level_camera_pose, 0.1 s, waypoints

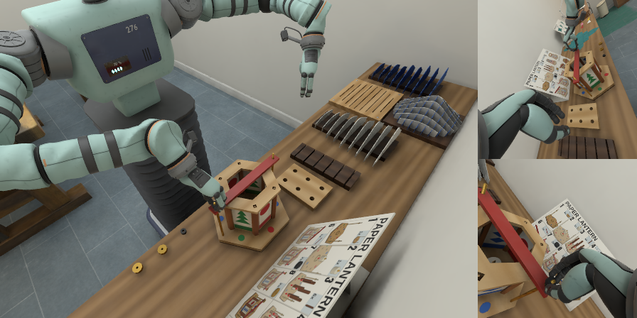R -92 490 306, 3 100 -4, 81 -5 -58, 11, tips 13 27 104, 20 51 106, 5 49 106. L 168 398 627, 0 100 0, 9 0 100, 13, tips 13 -27 104, 18 -52 106, 4 -52 105. Base. Camera 689, -5 74 67, 100 7 0
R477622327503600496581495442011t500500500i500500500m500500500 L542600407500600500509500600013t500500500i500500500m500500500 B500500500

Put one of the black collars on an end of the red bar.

R477624326503600496581495442013t500499500i500501500m500502500 Lt500501500
